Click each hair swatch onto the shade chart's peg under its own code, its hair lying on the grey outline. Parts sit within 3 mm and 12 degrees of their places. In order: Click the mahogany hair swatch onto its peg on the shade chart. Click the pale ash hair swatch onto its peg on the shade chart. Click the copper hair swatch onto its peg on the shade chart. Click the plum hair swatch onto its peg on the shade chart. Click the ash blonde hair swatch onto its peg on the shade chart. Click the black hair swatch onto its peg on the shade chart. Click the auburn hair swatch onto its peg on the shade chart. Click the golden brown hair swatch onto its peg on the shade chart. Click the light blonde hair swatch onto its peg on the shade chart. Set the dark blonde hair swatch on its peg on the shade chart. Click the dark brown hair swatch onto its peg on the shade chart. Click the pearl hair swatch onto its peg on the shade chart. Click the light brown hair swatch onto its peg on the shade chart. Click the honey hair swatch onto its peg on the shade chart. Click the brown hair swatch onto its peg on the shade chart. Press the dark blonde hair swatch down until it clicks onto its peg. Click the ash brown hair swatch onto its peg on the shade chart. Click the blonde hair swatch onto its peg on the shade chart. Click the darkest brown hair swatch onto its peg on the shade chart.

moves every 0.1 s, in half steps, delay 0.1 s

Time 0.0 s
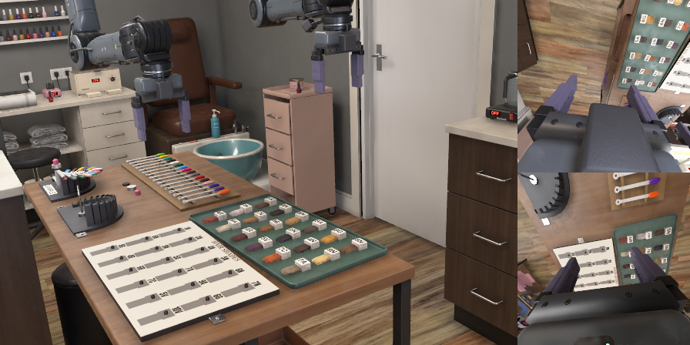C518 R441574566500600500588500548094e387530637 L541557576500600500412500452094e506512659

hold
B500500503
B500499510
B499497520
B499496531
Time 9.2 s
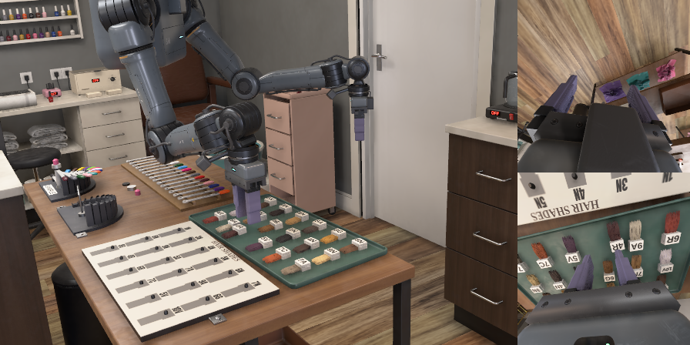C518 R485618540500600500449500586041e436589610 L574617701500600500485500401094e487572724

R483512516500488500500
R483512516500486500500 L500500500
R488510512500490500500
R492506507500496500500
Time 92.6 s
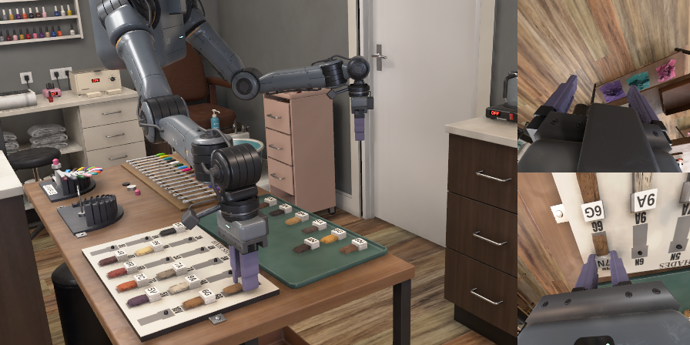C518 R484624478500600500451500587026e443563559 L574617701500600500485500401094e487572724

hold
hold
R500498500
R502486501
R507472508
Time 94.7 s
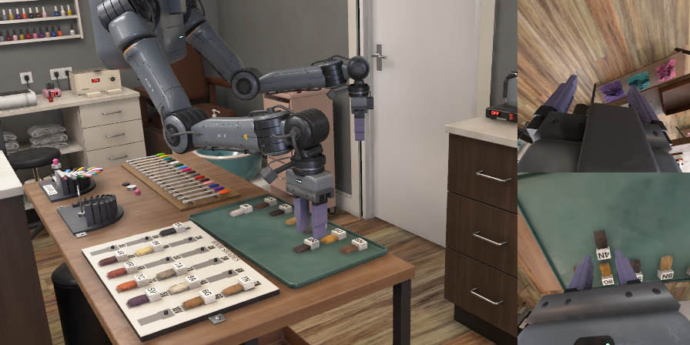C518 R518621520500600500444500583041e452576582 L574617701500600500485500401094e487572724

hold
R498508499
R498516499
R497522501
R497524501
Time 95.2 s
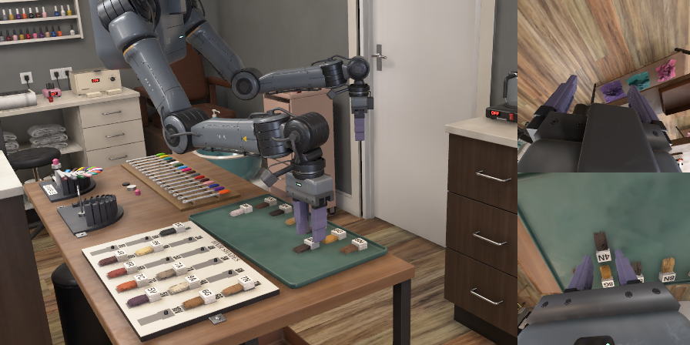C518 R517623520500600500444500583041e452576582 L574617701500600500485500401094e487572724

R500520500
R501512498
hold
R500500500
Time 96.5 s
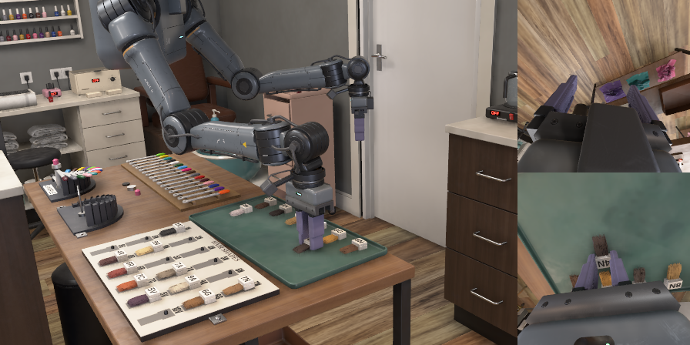C518 R517626520500600500444500583025e452576582 L574617701500600500485500401094e487572724

R471462499500502500500
R445462500502504501500
R418476500502504501500e453528519
R400492500500504500500
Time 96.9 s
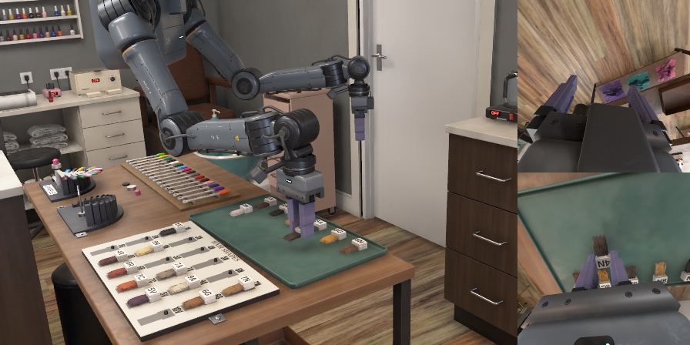C518 R508618520500600500445500584025e445580585 L574617701500600500485500401094e487572724

R393500501500504500500
R393502501502504501500
R394500499501504503500
R396500498499504502500
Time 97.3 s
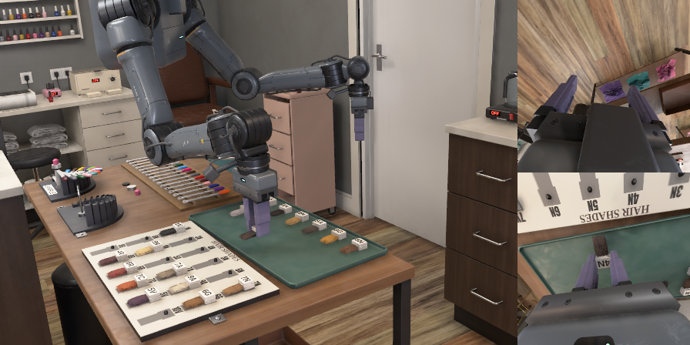C518 R485618520501600500448500585025e433587593 L574617701500600500485500401094e487572724

R402504499500504500500
R413506500502504501500
R437510501499504502500
R462516500
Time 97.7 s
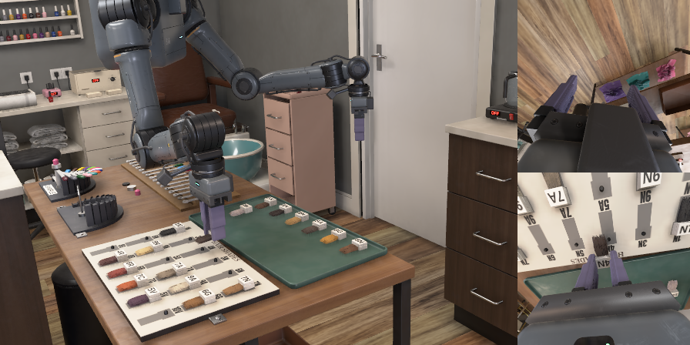C518 R464618520501600500451500587025e426589599 L574617701500600500485500401094e487572724

R482516500
R496510500
hold
hold
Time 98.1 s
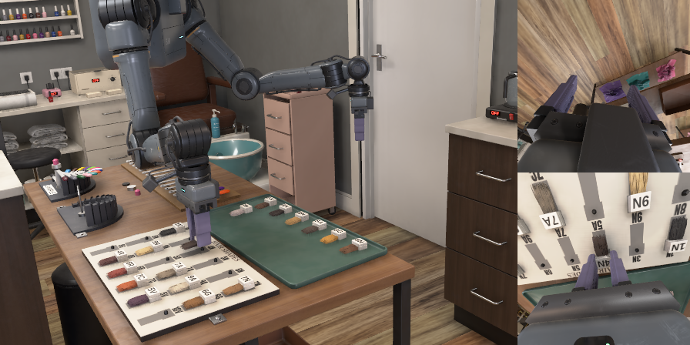C518 R461621520500600500451500587025e425590600 L574617701500600500485500401094e487572724

hold
R501506498
R501512498
R500514500
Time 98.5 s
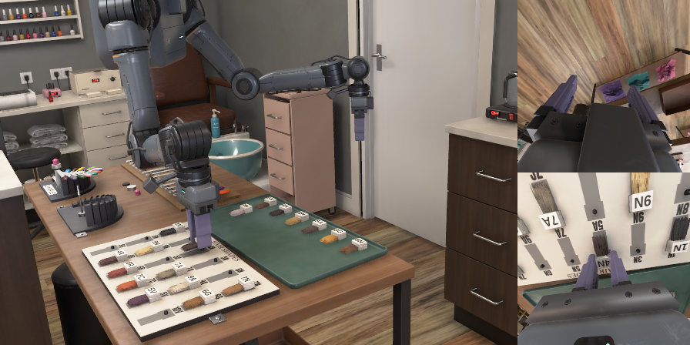C518 R461622520500600500451500587025e425590600 L574617701500600500485500401094e487572724

R499516502
R500524500
R500528500
R500528500
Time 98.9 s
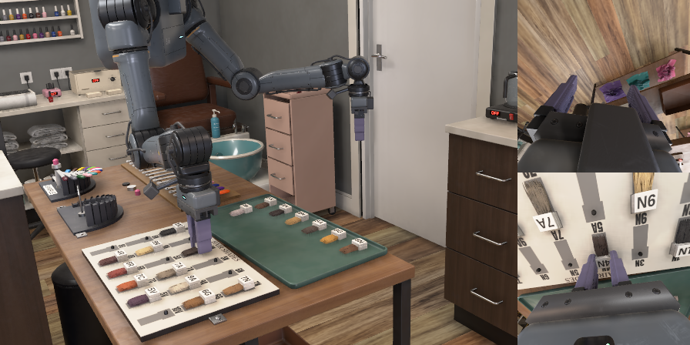C518 R461625520500600500451500587025e424590601 L574617701500600500485500401094e487572724

hold
R500514500
R500500500
R500496500
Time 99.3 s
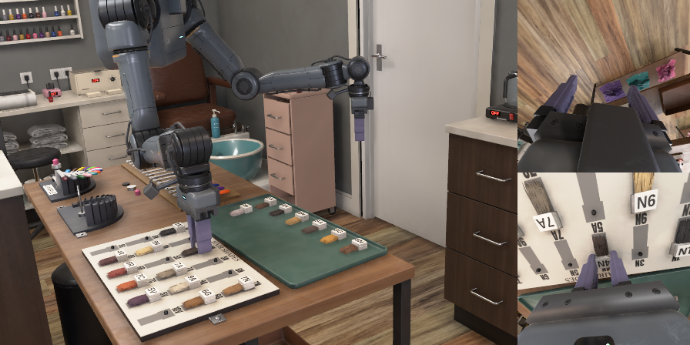C518 R461625520500600500451500587025e424590601 L574618701500600500485500401094e487572724

hold
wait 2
R501496498501500498516
hold
hold
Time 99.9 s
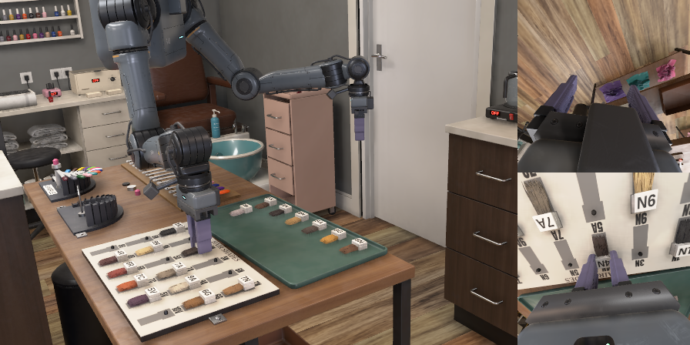C518 R461625520500600500451500587025e425590601 L574617701500600500485500401094e487572724

hold
R500498500
hold
R501500503
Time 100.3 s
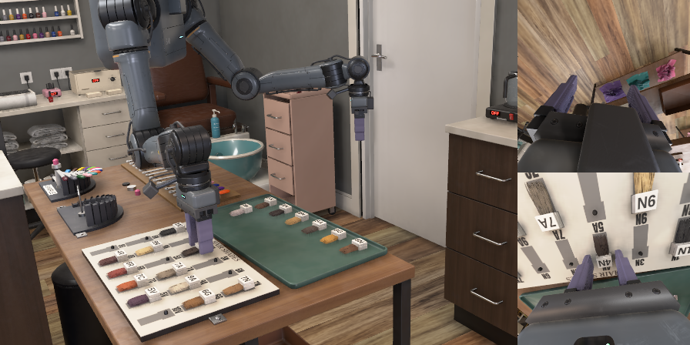C518 R461624520500600500451500587041e425590601 L574617701500600500485500401094e487572724

R501486503
R503472508
R513470533
R525476559500498500500
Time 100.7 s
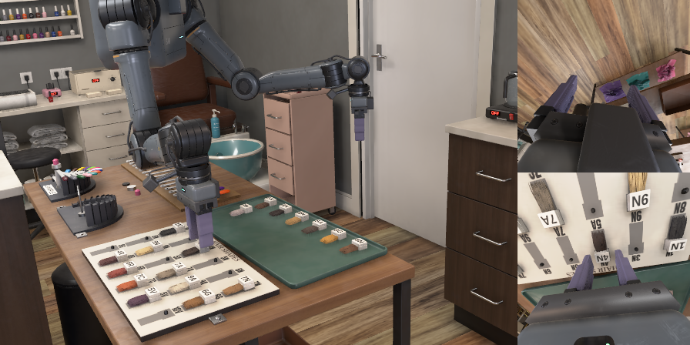C518 R462619523501600500451501587041e425590602 L574617701500600500485500401094e487572724

R529488577e479506539
R530498579502498501500e474506541
R530500581502498501500e479504543
R532500580500498500500
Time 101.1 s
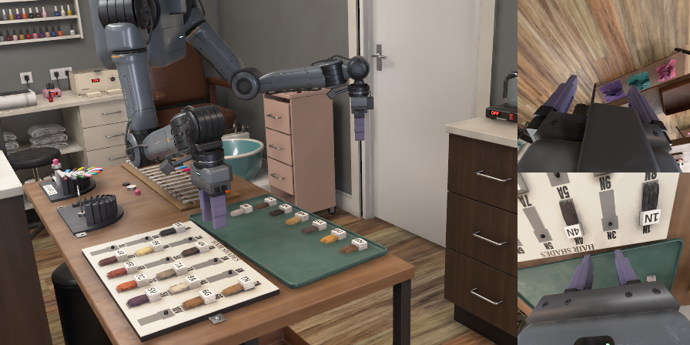C518 R469617541500600500450500587041e420591612 L574617701500600500485500401094e487572724

R534502581500498500500
R532502580
R532500580500498500500
R532500580500496500500
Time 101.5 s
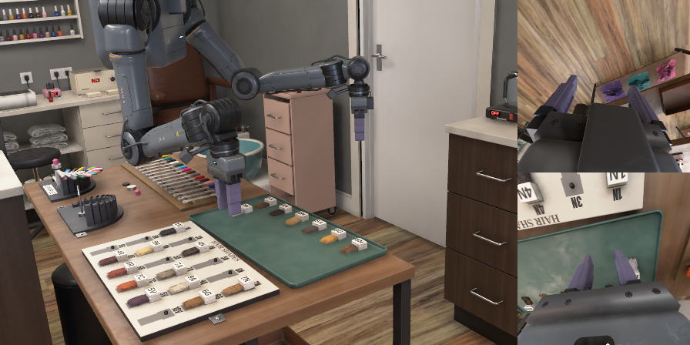C518 R476618559500600499449501586041e415591619 L574617701500600500485500401094e487572724

R532500580
R529502577503498499500
R522508560503498499500
R515514538
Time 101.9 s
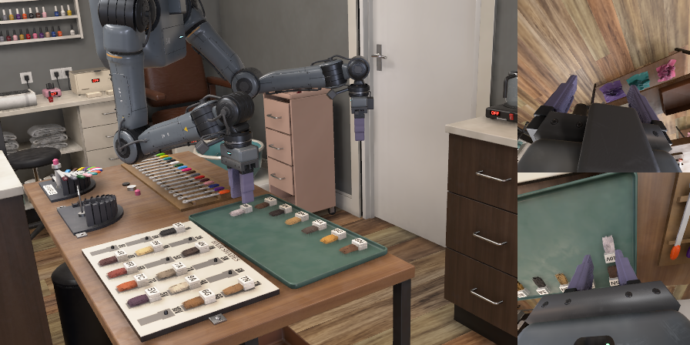C518 R483618575500600500447500585041e411591622 L574617701500600500485500401094e487572724

R507514517
R503510504
hold
hold
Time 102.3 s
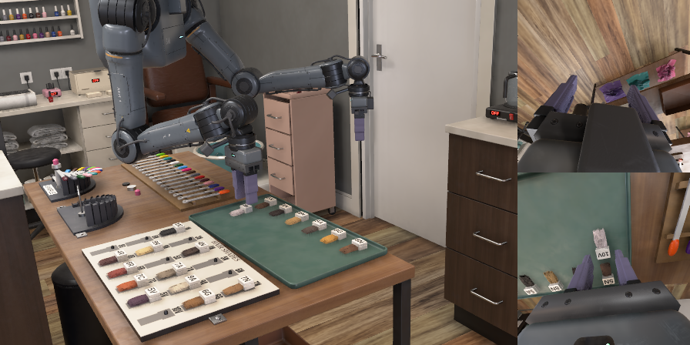C518 R483621577500600500447500585041e410591623 L574617701500600500485500401094e487572724

hold
R497506496
R495516496500498500500
R496522498
R498524499
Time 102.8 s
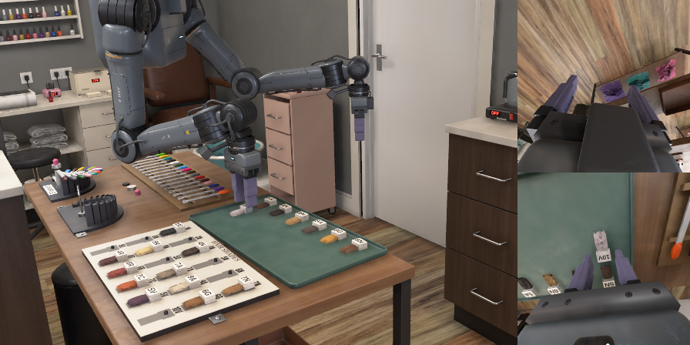C518 R483623576500600500446500584041e409591624 L574617701500600500485500401094e487572724

R498520499
R500512500
hold
hold
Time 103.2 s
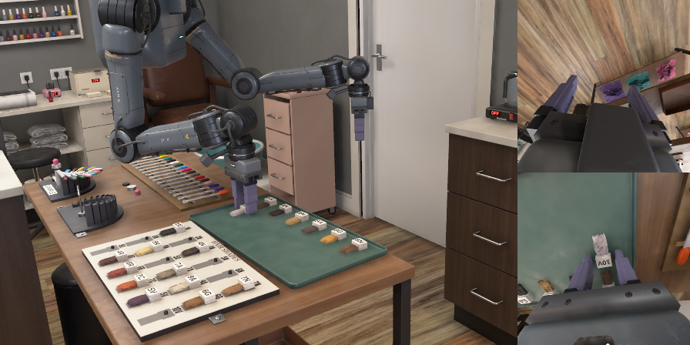C518 R483626577500600500446500584041e408591624 L574617701500600500485500401094e487572724

R500500500500500500460
hold
hold
hold
hold
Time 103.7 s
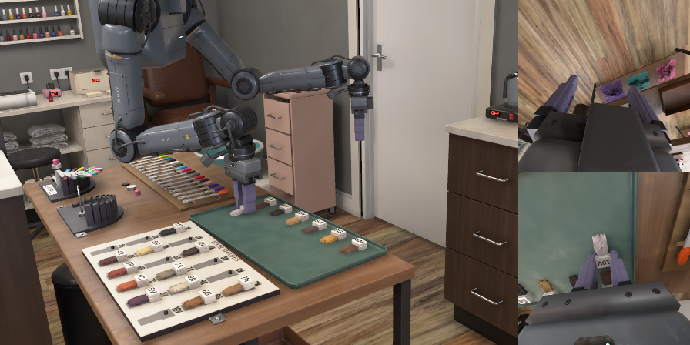C518 R483626577500600500446500584025e408591624 L574617701500600500485500401094e487572724

hold
R500498500
R498484499
R499470493
R493462472500502500500
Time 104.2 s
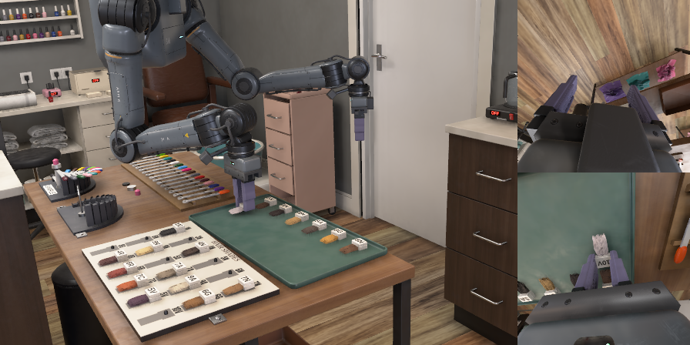C518 R483623576500600500446500584025e409591624 L574617701500600500485500401094e487572724

R486462446
R479474423
R476490408
R474498403
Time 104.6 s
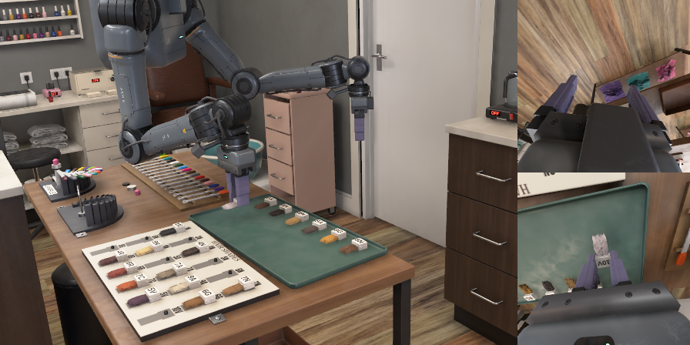C518 R478618560500600501447499585025e416591619 L574617701500600500485500401094e487572724

R474500403497502501500
R474500403
R474500403498502499500
R476500404500502500500
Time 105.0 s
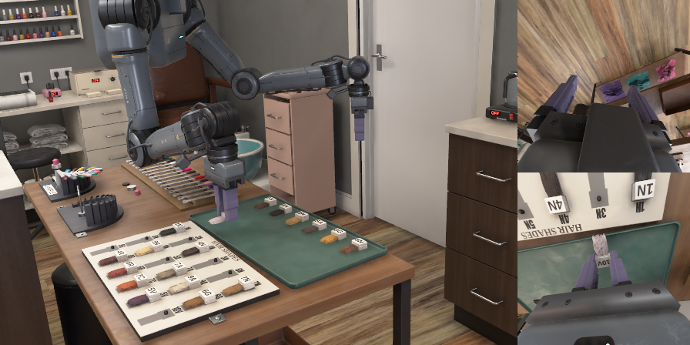C518 R472618539500600500448500585025e423591609 L574617701500600500485500401094e487572724

R476500404
R474498403
R473498405498502499500
R473500405
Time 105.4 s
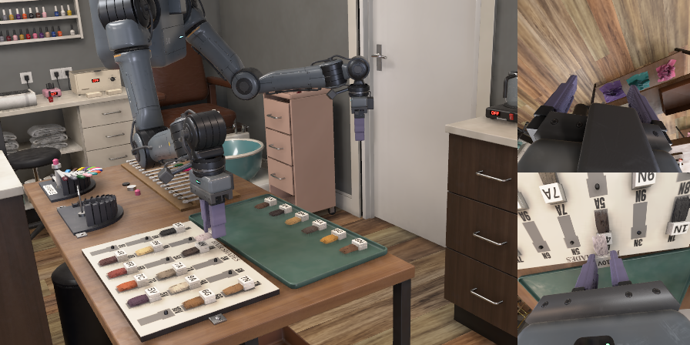C518 R467618517500600501449499586025e429588595 L574617701500600500485500401094e487572724

R473500405
R474500403499502502500
R474500403
R474498403498502499500
